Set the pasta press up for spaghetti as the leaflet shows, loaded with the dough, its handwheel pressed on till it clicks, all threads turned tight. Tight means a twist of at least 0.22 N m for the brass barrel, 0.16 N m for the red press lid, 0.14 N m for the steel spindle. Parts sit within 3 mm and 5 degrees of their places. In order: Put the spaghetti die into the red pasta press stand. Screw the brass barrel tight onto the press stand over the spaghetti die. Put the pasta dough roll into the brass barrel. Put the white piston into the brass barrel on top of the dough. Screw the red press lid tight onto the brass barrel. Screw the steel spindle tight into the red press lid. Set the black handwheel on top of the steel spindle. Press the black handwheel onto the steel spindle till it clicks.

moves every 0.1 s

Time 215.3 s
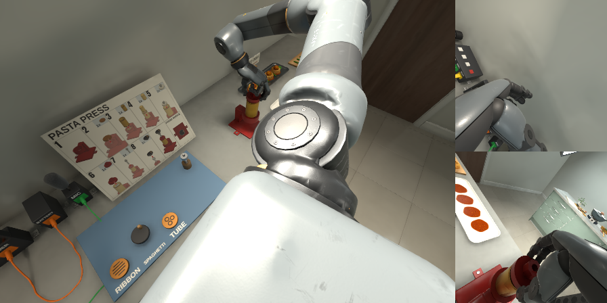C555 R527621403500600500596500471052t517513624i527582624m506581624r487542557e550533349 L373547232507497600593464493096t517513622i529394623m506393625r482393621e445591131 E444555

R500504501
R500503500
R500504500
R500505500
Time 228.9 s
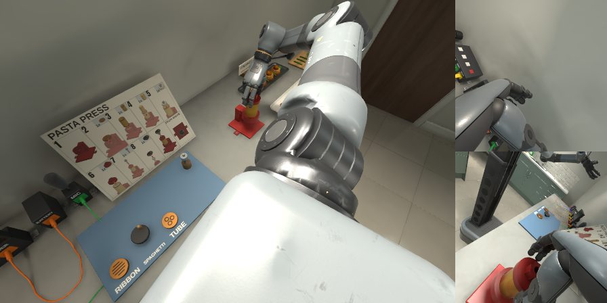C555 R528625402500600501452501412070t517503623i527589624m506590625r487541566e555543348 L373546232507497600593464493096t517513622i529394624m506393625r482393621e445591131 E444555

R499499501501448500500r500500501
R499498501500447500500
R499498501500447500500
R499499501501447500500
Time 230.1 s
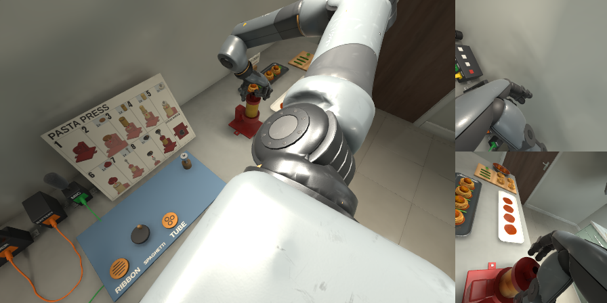C555 R528625404499600500595501531070t517503623i527589624m506590625r487540567e557531345 L373546232507497600593464493096t517513622i529394624m506393625r482393621e445591131 E444555

R500500500500449500500
R500500500500449500500
R500500500500449500500e522482476
R500500500501449500500
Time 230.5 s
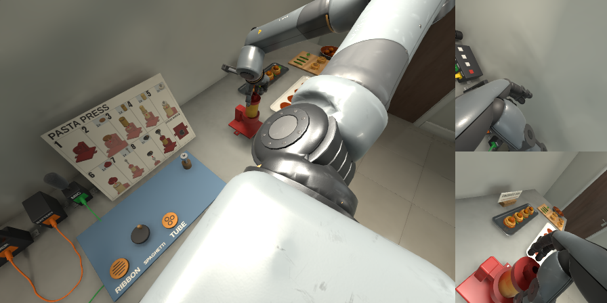C555 R528625404500600499545501589070t517503623i527589624m506590625r487540567e567523336 L373546232507497600593464493096t517513622i529394624m506393625r482393621e445591131 E444555

R499500500501452501500
R500501499500456501500
R501500501500469501500
R502499503500487501500
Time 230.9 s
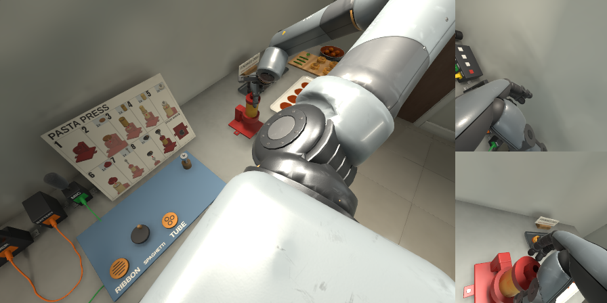C555 R527625404500600499490501600070t517503623i527589624m506590625r487540567e571518329 L373546232507497600593464493096t517513622i529394624m506393625r482393621e445591132 E444555

hold
R500500500500500500500
hold
Rt500501500i500498500
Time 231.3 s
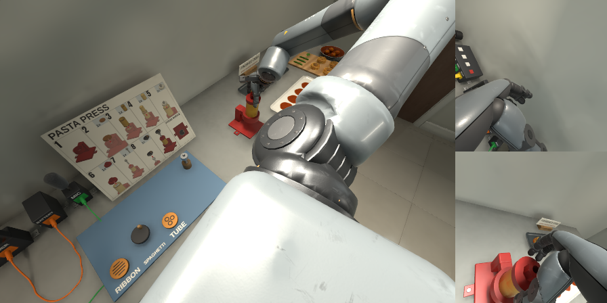C555 R527625404500600499489501599069t517503623i527589624m506590625r487540567e571518329 L373547232507497600593464493096t517513622i529394623m506393625r482393621e445591131 E444555

Rt500506500i499493500m500495500
hold
Rt500505500i499494500m500495500
Rt500505500i499494500m500495500
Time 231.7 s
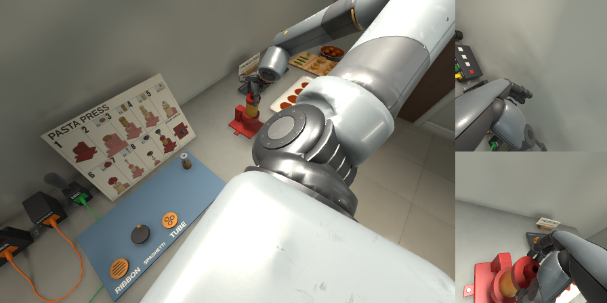C555 R527625404500600499490501599058t517509623i527582624m506585625r487540567e571518329 L373546232507497600593464493096t517513622i529394623m506393625r482393621e445591131 E444555

Rt501500500m500495500
Ri500500501m500495500
Rm500495500
R500500500m500498500
Rt500507500i500496499m500498499r500500499
Rt500513500i500494499m500496499r500500497
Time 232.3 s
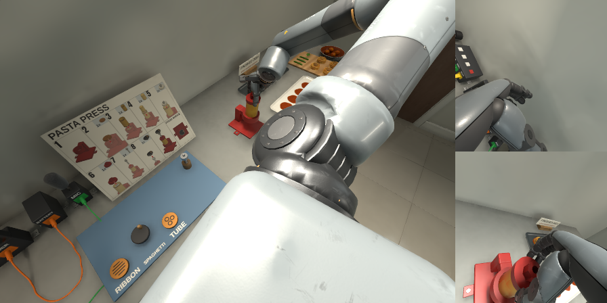C555 R527625404500600499490501599055t517509623i527581625m506580625r487540566e571518329 L373546232507497600593464493096t517513622i529394624m506393625r482393621e445591131 E444555

Rt500516499i499493499m500493498
Rt501515499r500500497
R500500500500505500500t501516498i499492499m500492498r500500497
R501500500500512500500t502515499r500500497
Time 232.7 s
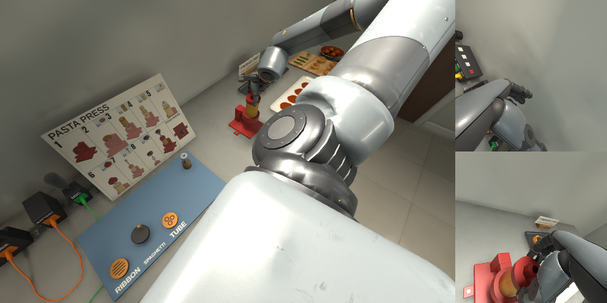C555 R527625404500600499495501600053t516511623i527580625m506579624r487541562e571518329 L373546232507497600593464493096t517513622i529394624m506393625r482393621e445591131 E444555

R501500500500524500500r500500497
R500500500500538500500
R501500501500547500500m500492499r500501497
R501500501500549500500
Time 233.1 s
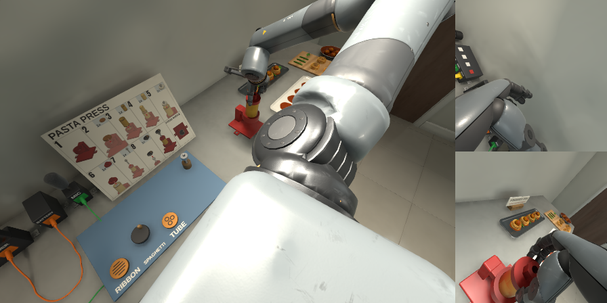C555 R528625404499600499551501586053t517510624i527580624m506579624r487541559e568521334 L373547232507497600593464493096t517513622i529394624m506393625r482393621e445591132 E444555

R500500500500549499500
R500500500499549499500m500493499r500501498
R500501500499549500500
R500501500499549500500
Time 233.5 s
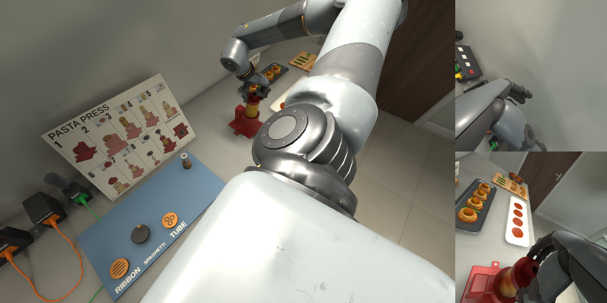C555 R528625404499600500596501529053t517510624i527580624m506579625r486542556e559529343 L373547232507497600593464493096t517513622i529394623m506393625r482393621e445591131 E444555

R500500499499549500500
R500500499500549500500
R500501499500549500500
R500500499499549500500
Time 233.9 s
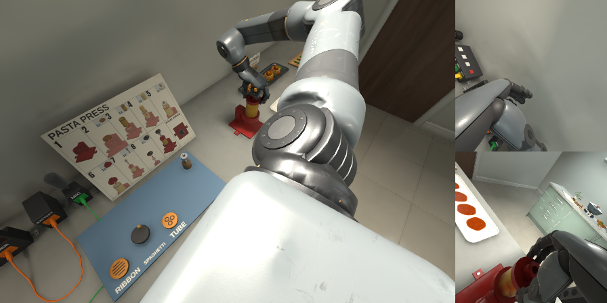C555 R528625403500600501589500455053t517510624i527580624m506579625r486542556e551538349 L373547232507497600593464493096t517513622i529394623m506393625r482393621e446591131 E444555

R500500499499548501500e484515508
R500501499500548500500
R500500499500548500500
R500500499500548501500
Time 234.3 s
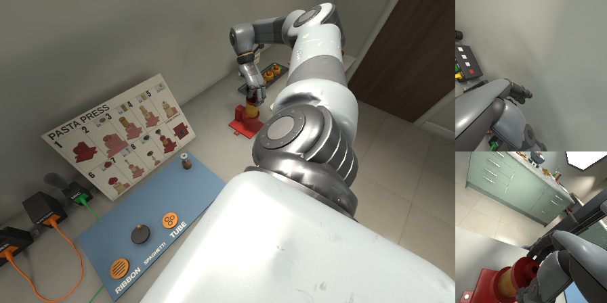C555 R528625403500600501536501407052t517510624i527580624m506579625r486542556e545545352 L373547232507497600593464493096t517513622i529394623m506393625r482393621e446591131 E444555

R500500500500543501500
R500500500500536500500
R500500499500531500500
R500500499500529500500
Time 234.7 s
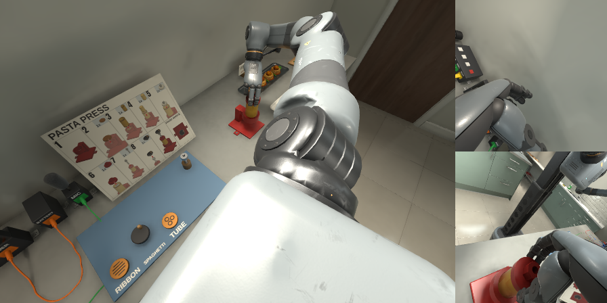C555 R528625403500600500483501402052t514510624i526579624m506579625r486542556e548548351 L373547232507497600593464493096t517513622i529394623m506393625r482393621e445591131 E444555

R500500500500524500500
R500500500500489500500t506516499m500493498r500501500
hold
R500500500
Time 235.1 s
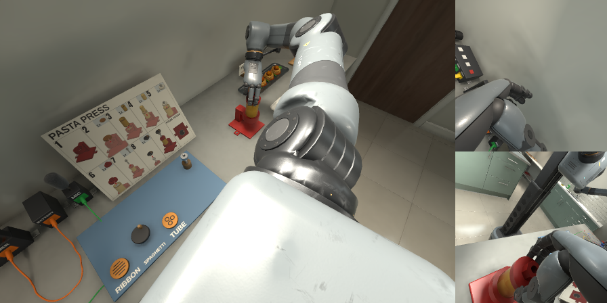C555 R528625403500600500487500401051t520510624i526579624m506577624r486543556e548549351 L373547232507497600593464493096t517513622i529394623m506393625r482393621e446591131 E444555

Rt499516498m500495499
hold
Rt499508499i500497500m500497499
Rt501500500i500499500m500499500
